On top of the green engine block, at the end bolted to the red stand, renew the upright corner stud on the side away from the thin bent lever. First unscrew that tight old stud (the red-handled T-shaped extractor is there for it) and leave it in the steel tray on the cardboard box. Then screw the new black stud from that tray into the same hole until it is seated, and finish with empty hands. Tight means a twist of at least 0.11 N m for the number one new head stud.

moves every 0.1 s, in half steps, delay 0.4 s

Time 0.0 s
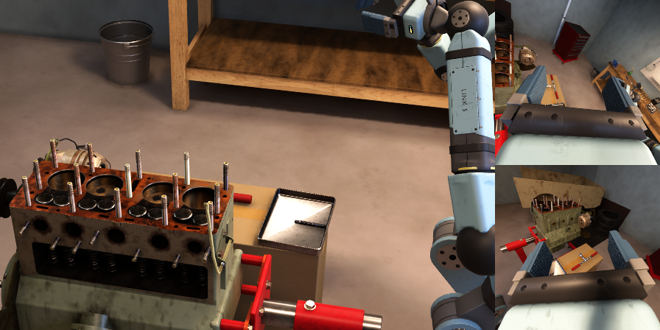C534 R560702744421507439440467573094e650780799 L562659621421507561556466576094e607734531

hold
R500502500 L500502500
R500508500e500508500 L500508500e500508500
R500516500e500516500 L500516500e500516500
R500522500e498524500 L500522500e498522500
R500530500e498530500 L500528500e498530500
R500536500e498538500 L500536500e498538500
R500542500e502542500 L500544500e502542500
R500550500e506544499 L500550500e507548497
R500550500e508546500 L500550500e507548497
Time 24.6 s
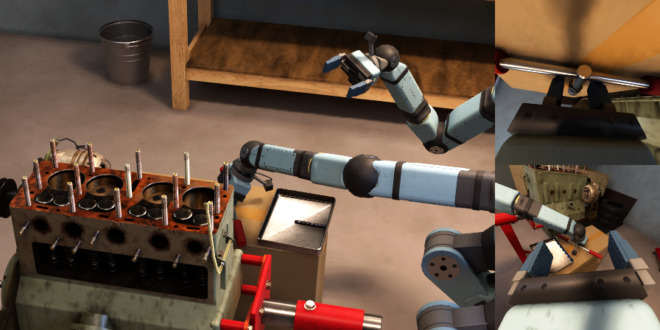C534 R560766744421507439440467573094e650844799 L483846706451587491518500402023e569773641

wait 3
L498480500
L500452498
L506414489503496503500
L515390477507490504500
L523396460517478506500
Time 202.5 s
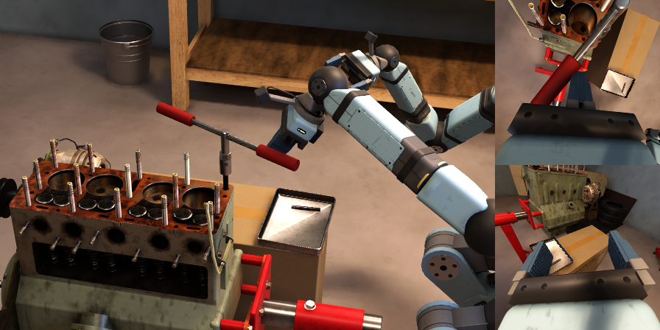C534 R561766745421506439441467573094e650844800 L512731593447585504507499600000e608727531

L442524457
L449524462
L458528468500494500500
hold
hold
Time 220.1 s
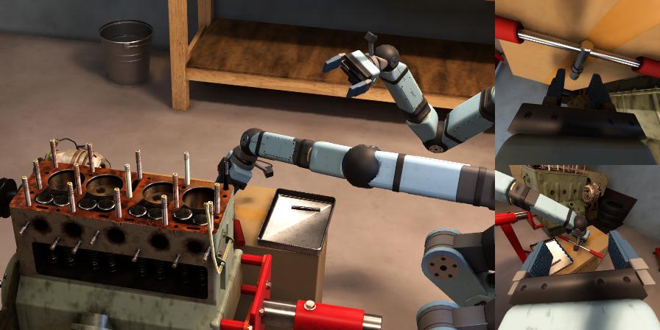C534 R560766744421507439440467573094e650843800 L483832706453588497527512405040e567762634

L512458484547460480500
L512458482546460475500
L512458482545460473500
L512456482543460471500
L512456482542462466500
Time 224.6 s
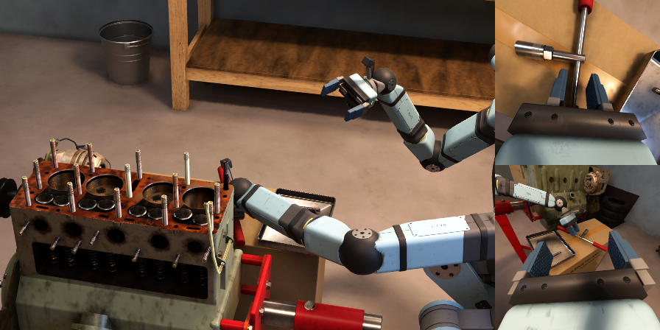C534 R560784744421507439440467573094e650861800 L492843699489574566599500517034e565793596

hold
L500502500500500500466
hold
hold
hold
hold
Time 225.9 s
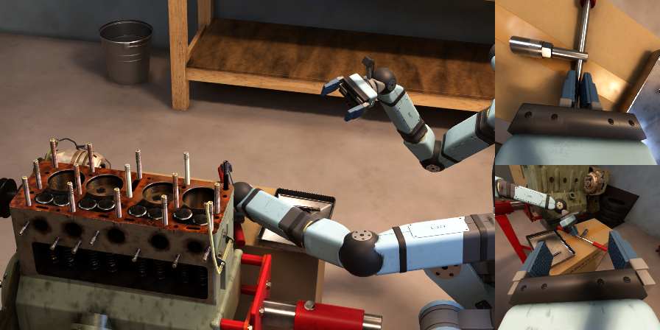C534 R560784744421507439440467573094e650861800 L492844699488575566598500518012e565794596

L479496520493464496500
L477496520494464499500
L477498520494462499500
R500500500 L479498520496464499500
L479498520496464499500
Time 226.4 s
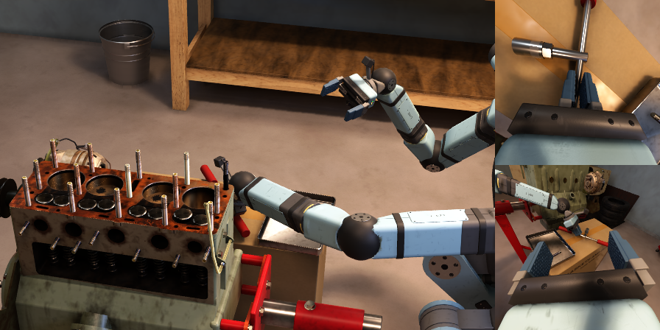C534 R560784744421507439440467573094e650861800 L487842703475579556590498543012e564785604

L480496518498462502500
L482496519498462502500
L481496520500464502500
L481496520501466504500
L481496520501466506500
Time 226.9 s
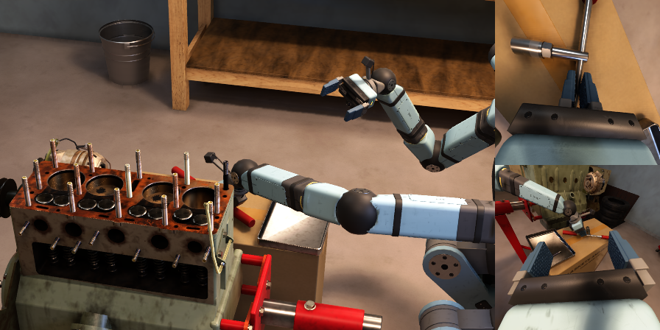C534 R560784744421507439440467573094e650861800 L481843709458581542570500571012e564778617

L481496520503466507500
L481494520503466507500
L482494519505466507500
L484496517505470507500e515522544
L489498514505478507500
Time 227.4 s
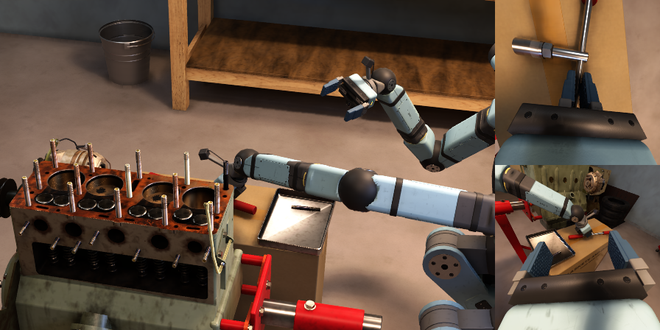C534 R560784744421507439440467573094e650861800 L476843715444579525542501591012e567776633

L494508509503486505500
L499510504
L502510500500498500500
hold
hold
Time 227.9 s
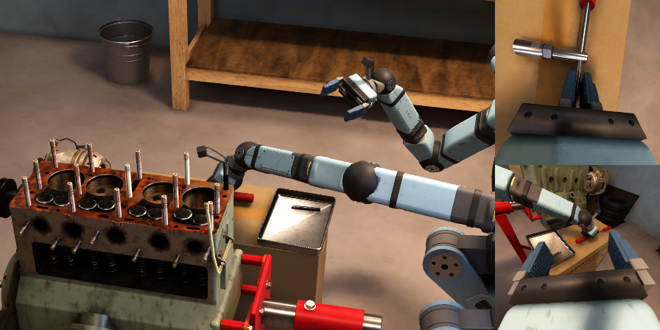C534 R560784744421507439440467573094e649862800 L472843719435575513519500598012e571781645

L500502500500500500524
hold
hold
hold
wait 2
L500488500
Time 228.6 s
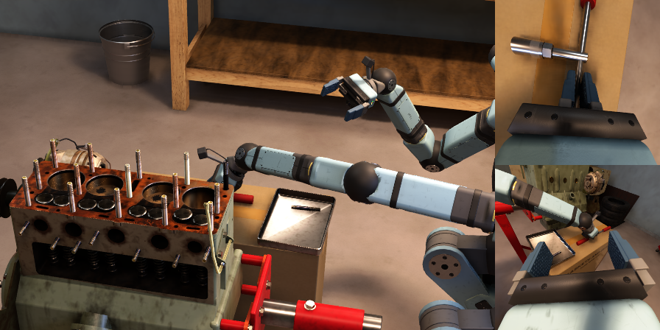C534 R560784744421507439440467573094e650862800 L472844719434574512518500598026e571782646

L500466500
L505436497
L512410492
L526400483e491416447
L544404475e493410429
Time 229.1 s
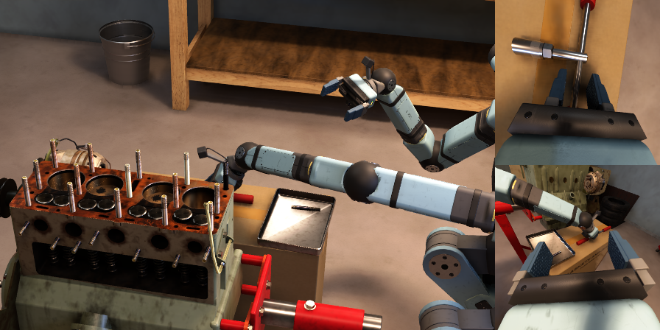C534 R560784744421507439440467573094e650862800 L472841719434574512518500598036e571780645

L550416470e500410433
L545430473
L537448479
L526462485
L516478491
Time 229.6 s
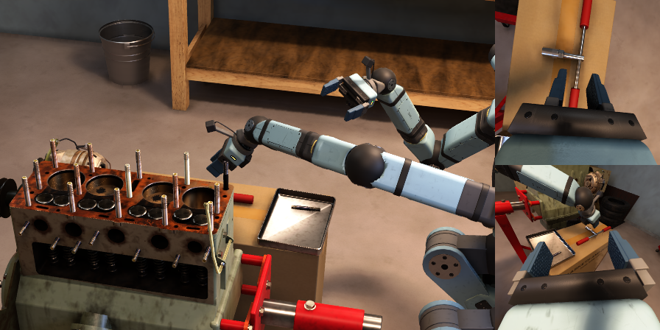C534 R560784744421507439440466573094e650861800 L481816714434574512518500598036e569757631

L507492495
hold
hold
hold
hold
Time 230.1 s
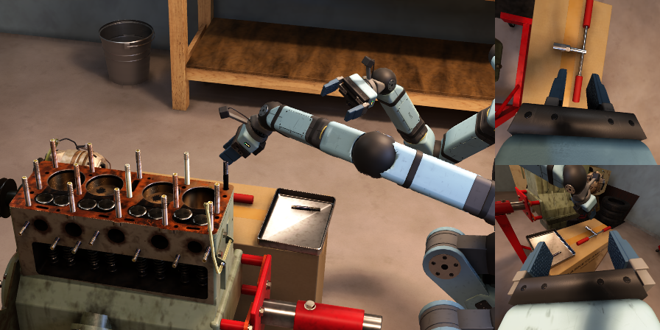C534 R560784744421507439440467573094e650861800 L487807710434574512518500598036e571747624

hold
L500500502
hold
hold
hold
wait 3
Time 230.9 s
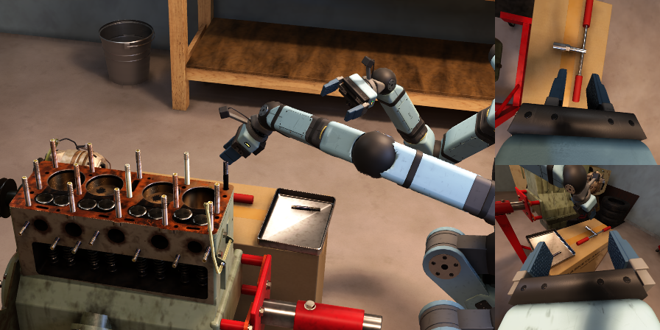C534 R560784744421507439440467573094e650861800 L487807710434574512518500598036e571748624

hold
hold
hold
hold
hold
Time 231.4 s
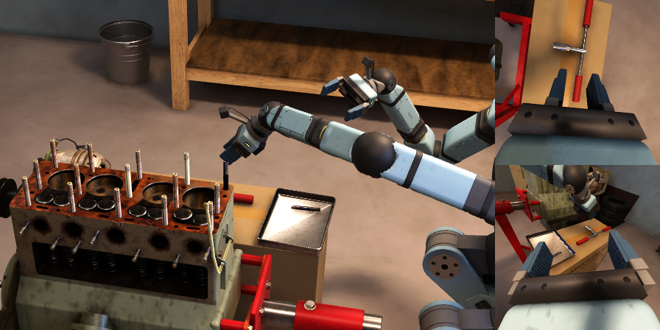C534 R560784744421507439440467573094e650861800 L487807710434574512518500598036e571748624

hold
hold
hold
hold
hold
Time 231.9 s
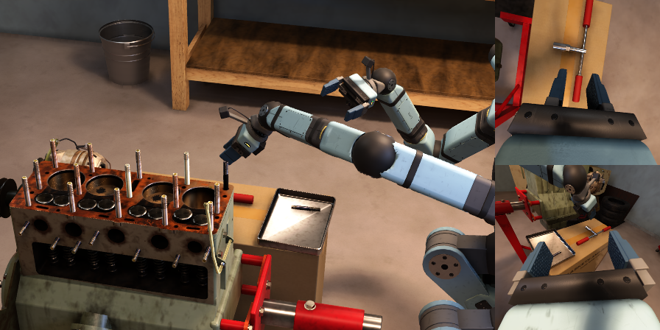C534 R560784744421507439440467573094e650861800 L487807710434574512518500598036e571748624

done
